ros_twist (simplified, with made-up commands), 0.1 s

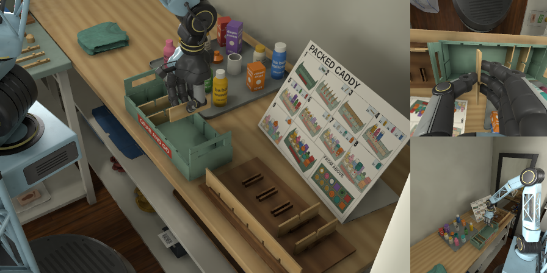R 477 -184 964, -2 9 -100, 19 98 9, 0, tips 0 -12 175, 30 9 178, 0 10 178, -30 10 178. Base. Camera -223 -967 1778, 52 53 -67, 72 -70 0

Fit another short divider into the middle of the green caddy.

twist: {linear: {x: 0.008, y: 0.178, z: -0.106}, angular: {x: 0.00, y: 0.00, z: 0.00}}
gripper: {position: 0.000}
thumb: {thumb_x: 0.000, thumb_y: 0.000, thumb_z: 0.000}
index: {index_x: 0.000, index_y: 0.000, index_z: 0.000}
middle: {middle_x: 0.000, middle_y: 0.000, middle_z: 0.000}
ring: {ring_x: 0.000, ring_y: 0.000, ring_z: 0.000}
cmd_vel: {linear: {x: 0.000, y: 0.000}, angular: {z: 0.00}}
